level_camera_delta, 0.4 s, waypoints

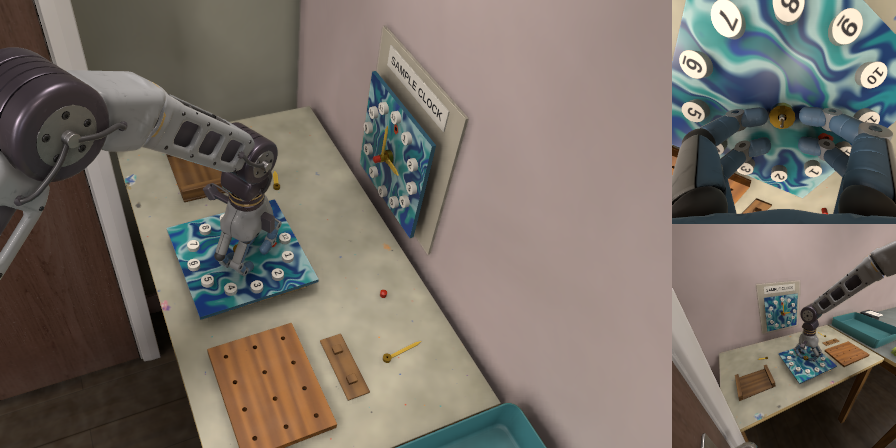R -97 890 739, -1 100 0, 51 0 86, 30, tips 19 -23 131, 18 23 130, -18 23 131, -18 -23 131. Base. Camera 1723, 5 73 68, 100 -7 0

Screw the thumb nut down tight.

R499500517501385500501t500500500i500500500m500500500r500500500
